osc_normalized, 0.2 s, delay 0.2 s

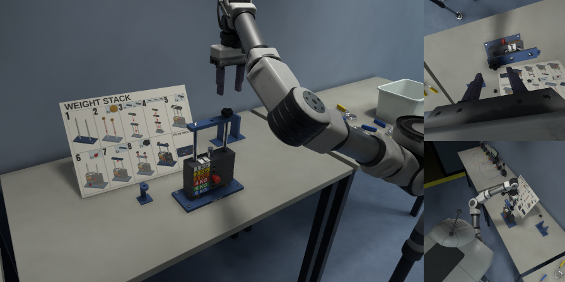R 725 -7 348, 0 0 -100, 48 88 0, 53. Base. Camera 396 773 652, 38 -79 -49, -89 -45 4

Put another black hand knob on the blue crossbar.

[0.000, 0.000, 0.000, 0.000, 0.000, 0.000, 0.05, 0.012, 0.000, -0.012]
